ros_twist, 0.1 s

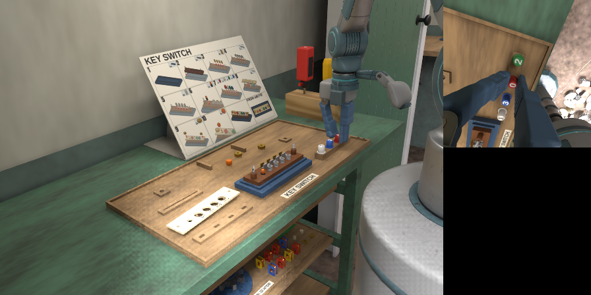R 504 -169 41, -1 0 -100, -92 -39 1, 15. Camera -243 485 442, 85 -35 -40, -41 -91 -6

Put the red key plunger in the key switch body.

twist: {linear: {x: 0.001, y: -0.001, z: 0.029}, angular: {x: 0.00, y: 0.00, z: 0.00}}
gripper: {position: 0.010}
